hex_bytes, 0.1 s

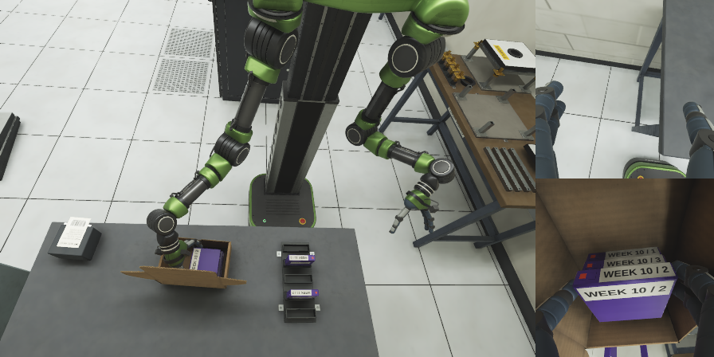R -177 1005 218, 38 92 -2, 6 0 100, 96, tips 0 -56 145, 12 57 147, -12 57 146. L 624 864 323, 5 74 -67, -100 -1 -8, 126, tips 0 75 145, 12 -74 147, -12 -74 147. Base. Camera 1930, 8 86 51, 100 -10 0

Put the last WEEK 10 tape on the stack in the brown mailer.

80080080080080080058780077F7FA8008617FA8008747F985489D7E77DD82181D21F8007C7801800839801800839801800800800
